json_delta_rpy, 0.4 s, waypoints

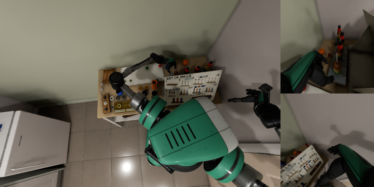R 329 -108 439, 16 52 -84, 87 -47 -13, 96, tips 15 -12 123, 21 106 124, 4 106 125, -13 107 122, -28 104 102. L 466 305 125, -10 -44 -89, -98 22 0, 29, tips 16 -16 124, 15 -77 126, 7 -44 70, -10 -41 63, -22 -40 57. Base. Camera -104 110 1070, 24 28 -93, 59 -80 -9

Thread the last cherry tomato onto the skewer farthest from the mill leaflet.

{"right": {"position": {"x": -0.5, "y": 0.1, "z": 0.1}, "thumb": {"thumb_x": -0.1, "thumb_y": 0.0, "thumb_z": 0.0}}, "left": {"position": {"x": -16.9, "y": 70.6, "z": -27.8}, "rotation": {"roll": 0.5, "pitch": -0.7, "yaw": 24.3}, "grip": 0.32, "thumb": {"thumb_x": -0.7, "thumb_y": 0.8, "thumb_z": 0.0}, "index": {"index_x": 0.0, "index_y": -1.6, "index_z": 0.0}, "middle": {"middle_x": 0.0, "middle_y": 0.0, "middle_z": 3.0}, "ring": {"ring_x": 0.0, "ring_y": 0.0, "ring_z": 3.0}, "little": {"little_x": 0.0, "little_y": 0.0, "little_z": 2.0}}}
